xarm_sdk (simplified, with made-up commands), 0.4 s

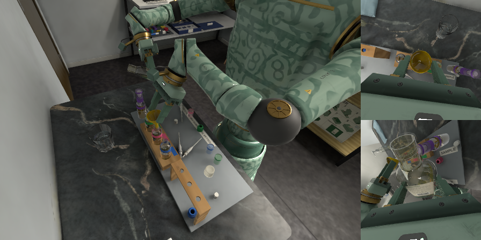R 438 -199 202, 3 68 -73, -16 -72 -68, 72. L 501 -18 185, 49 6 -87, 1 -100 -6, 54. Base. Camera 645 369 607, -35 -57 -74, -88 47 6
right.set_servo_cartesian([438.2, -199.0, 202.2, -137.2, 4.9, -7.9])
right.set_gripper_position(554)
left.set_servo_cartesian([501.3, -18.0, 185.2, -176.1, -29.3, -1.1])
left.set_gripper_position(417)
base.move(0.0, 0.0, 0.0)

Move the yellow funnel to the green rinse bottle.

right.set_servo_cartesian([438.1, -199.2, 202.5, -137.1, 4.9, -7.9])
right.set_gripper_position(480)
left.set_servo_cartesian([499.4, -76.1, 210.6, -179.3, -33.2, 0.6])
left.set_gripper_position(392)
